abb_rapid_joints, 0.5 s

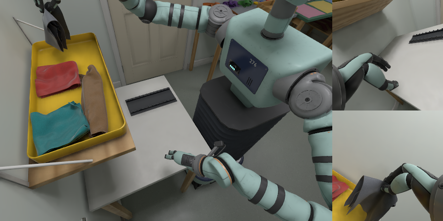R joints 86 52 -24 83 62 -95 66, 685 -270 493, 55 -5 -84, 83 -13 55, 0, tips 12 30 105, 18 41 105, 5 42 105. L joints 36 70 -40 125 78 -46 40, 435 153 112, -4 -35 -94, -81 56 -17, 40, tips 13 -13 104, 18 -65 105, 3 -66 105. Torso joints 226. Base. Camera 583 335 709, -26 -53 -80, -91 41 3
T_ROB_R: MoveAbsJ [86.0,52.4,-24.5,82.7,62.1,-95.1,65.6], vmax, fine, tool0;
T_ROB_R: g_MoveTo 0.0;
T_ROB_R: Set_thumb [11.9,30.3,104.9];
T_ROB_R: Set_index [17.8,41.2,105.2];
T_ROB_R: Set_middle [5.2,41.7,105.4];
T_ROB_L: MoveAbsJ [36.2,70.0,-39.9,125.2,77.7,-46.0,40.1], vmax, fine, tool0;
T_ROB_L: g_MoveTo 40.0;
T_ROB_L: Set_thumb [12.6,-13.0,104.2];
T_ROB_L: Set_index [17.6,-65.4,105.5];
T_ROB_L: Set_middle [3.4,-65.9,105.5];
Set_torso [226.0];
Set_base [0.0,0.0,0.0];

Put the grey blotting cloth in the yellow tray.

T_ROB_R: MoveAbsJ [85.0,48.3,-26.0,73.2,51.1,-79.0,61.8], vmax, fine, tool0;
T_ROB_R: Set_thumb [15.2,54.5,94.3];
T_ROB_R: Set_index [16.0,26.7,98.4];
T_ROB_R: Set_middle [4.3,33.6,100.8];
T_ROB_L: g_MoveTo 40.4;
T_ROB_L: Set_thumb [12.7,-12.8,104.2];
T_ROB_L: Set_index [17.5,-65.3,104.7];
T_ROB_L: Set_middle [3.4,-66.2,105.4];
Set_base [-0.2,0.0,0.0];
